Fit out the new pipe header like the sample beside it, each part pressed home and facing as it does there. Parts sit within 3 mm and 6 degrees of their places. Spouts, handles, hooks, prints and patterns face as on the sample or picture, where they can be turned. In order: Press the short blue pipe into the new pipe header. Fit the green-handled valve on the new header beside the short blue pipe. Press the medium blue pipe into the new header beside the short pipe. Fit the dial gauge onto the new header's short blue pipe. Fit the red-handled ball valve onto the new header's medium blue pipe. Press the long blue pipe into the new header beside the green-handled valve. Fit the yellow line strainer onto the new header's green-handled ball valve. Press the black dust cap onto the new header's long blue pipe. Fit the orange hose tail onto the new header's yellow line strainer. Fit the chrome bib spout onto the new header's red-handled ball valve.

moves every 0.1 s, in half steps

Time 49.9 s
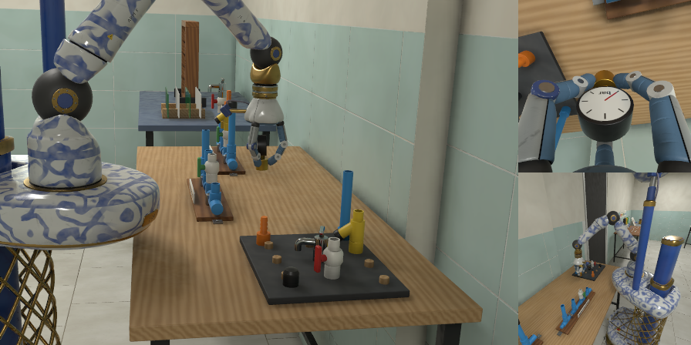C515 R505588617501600500552500586024t500479646i518510646m484509645e452479576

R445486589500492500500
R444486590501492501500
R445486589501492501500
R445486589501492501500
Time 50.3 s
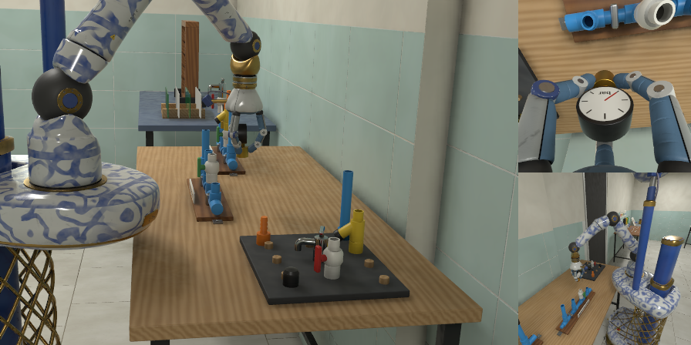C515 R493586637501600500547500588024t500479646i518510646m484509645e448479584

R444486590500492500500i478485486m520490489
R445488589500490500500
R445490589501490501500
R445490586501492501500
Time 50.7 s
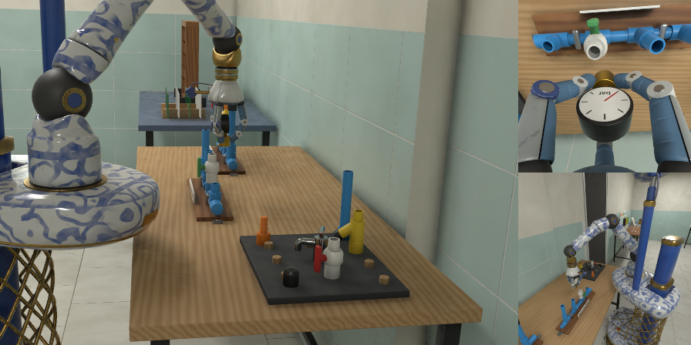C515 R481583657501600500540500591024t500479646i518510646m484509645e445482593

R448492583500492500500e483520550
R453496574500494500500
R467502554501496501500
R479508533501496501500t500517491i479486487m519489489
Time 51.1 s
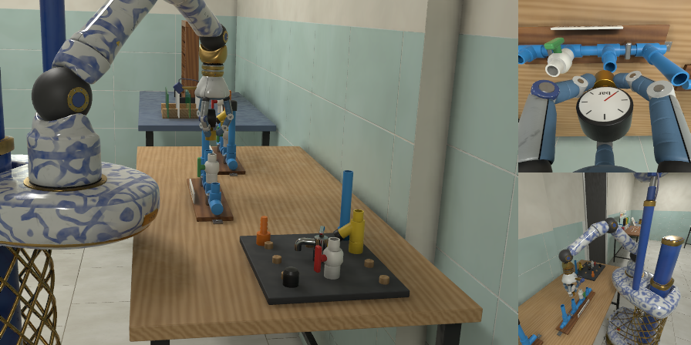C515 R473583671500600499537500593024t500479646i518510646m484509645e443487603

R490506516
hold
R500498500501500499500t500518491i478485486m520489488
Rt500519490i477485484m521489487
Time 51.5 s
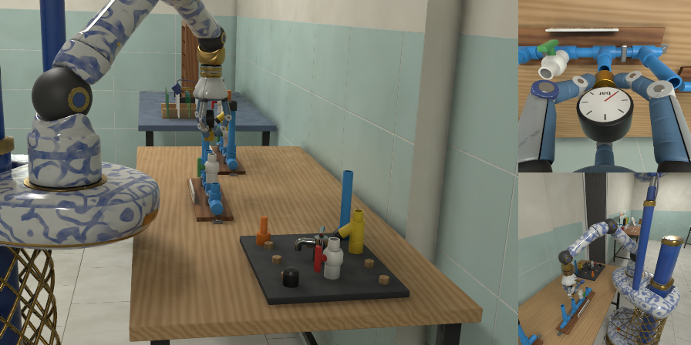C515 R472584673501600500536500593024t500479645i518510646m484509645e443488604

R501500499t500523488i472482480m526486483
R501510499503504503500t500531481i464478469m535481472
R500524497503510506500t500532479i463477467m536480470
R500532497m535481471
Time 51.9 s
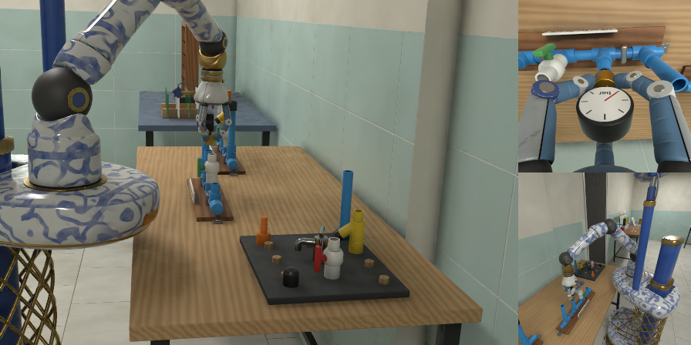C515 R472587672499600501540499592023t500480645i518510645m485508645e444489604

R501534499501504501500t500531480i463477468m534482472
R500532500
R500530500
R500530500
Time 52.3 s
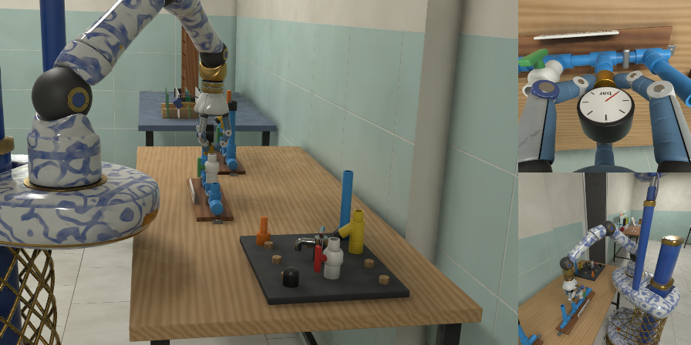C515 R472595672498600502541499591023t500480645i518510645m485508645e445492606

R499530499
R499526499
R499530499
R500532500i461477467m535479469
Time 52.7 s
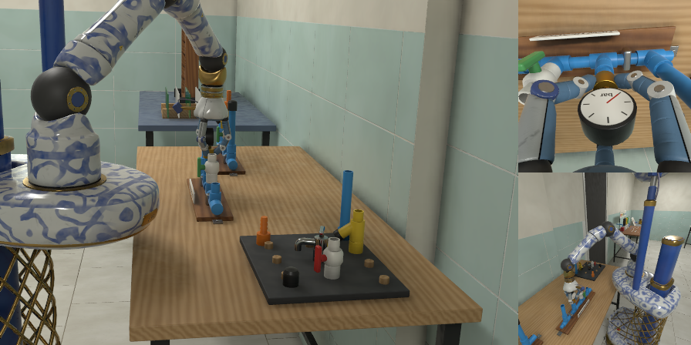C515 R472597672499600503541498591023t500481644i518511645m486508644e446493607

R500528500
R499518499
R499508499
R499500499
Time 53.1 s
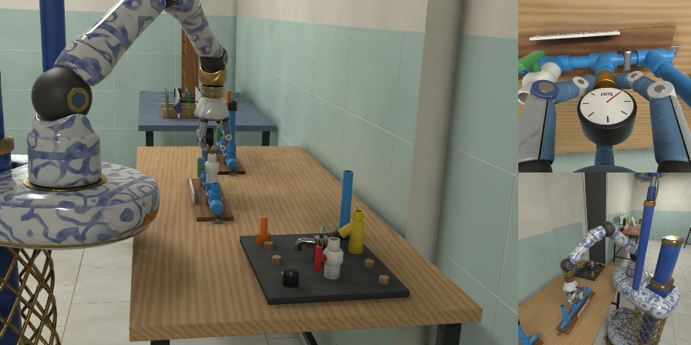C515 R472597672498600502541499591022t500480644i518511645m486508643e446493607

R497494500
R497494500
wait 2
R499496499t500517492i477487487m520489488
Rt500499500i499500500m501500500
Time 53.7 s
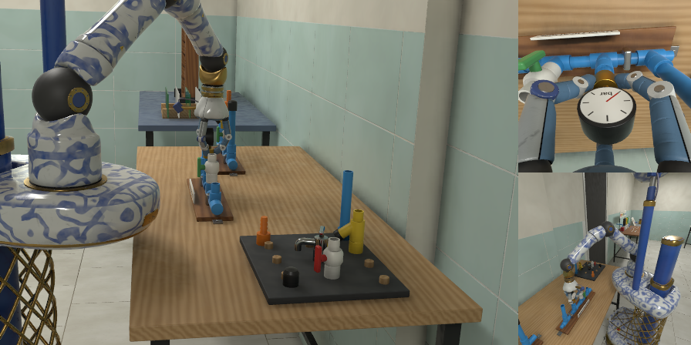C515 R472596672498600502541499591023t500480645i518511646m486508644e446492606

R497488500i501500500m499500500
R499476501t500499500i501500500
R500458500t500499499i501500499m500500499
R500444500t500498499i501501499m499501499
